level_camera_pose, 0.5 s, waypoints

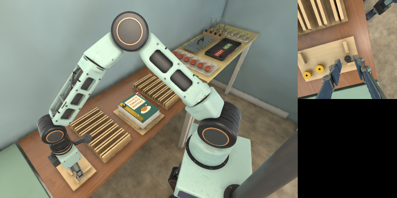R -274 696 301, -1 100 -1, 74 0 -67, 38. Base. Camera 744, 2 69 72, 100 -2 0
R431674325499600499574500433038 B500500500

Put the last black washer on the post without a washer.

R431681325500600500574500433038
